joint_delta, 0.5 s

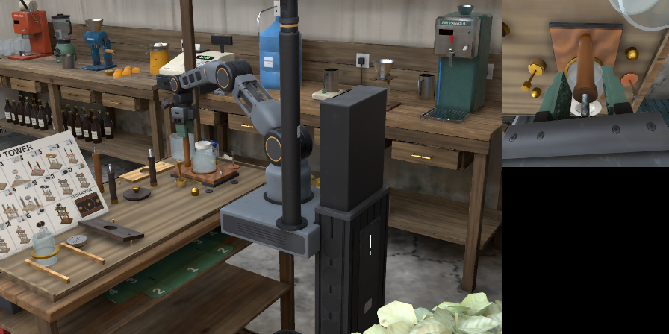R joints 15 49 59 0 71 154, 631 -156 176, 0 1 -100, 19 -98 -1, 40. Torso joints 537. Base. Camera -904 1451 833, 57 -75 -34, -80 -60 -4

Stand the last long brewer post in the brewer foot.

R500497492500513501503 B500500500
